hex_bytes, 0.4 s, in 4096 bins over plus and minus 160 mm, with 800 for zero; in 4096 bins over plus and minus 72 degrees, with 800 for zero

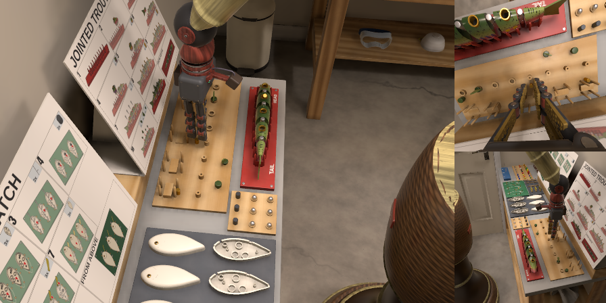R -45 793 756, 0 100 0, -29 0 -96, 17. Base. Camera 852, 2 76 65, 100 -2 0

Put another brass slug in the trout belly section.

7FF80A8537FC7FF80EDF1800800800
